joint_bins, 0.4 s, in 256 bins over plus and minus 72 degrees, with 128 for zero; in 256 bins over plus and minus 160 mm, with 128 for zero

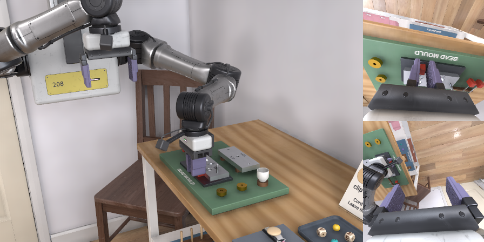R joints 100 2 -72 59 -90 111 -121, 591 24 324, 0 0 -100, 0 -100 0, 94. L joints 72 37 -73 85 75 -94 -43, 595 226 52, 0 0 -100, -100 -3 0, 18. Torso joints 323. Camera 1488 -138 527, -89 33 -33, 36 93 -5

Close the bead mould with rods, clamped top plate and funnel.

128 128 128 128 128 128 128 255 129 136 131 144 132 122 136 49 128
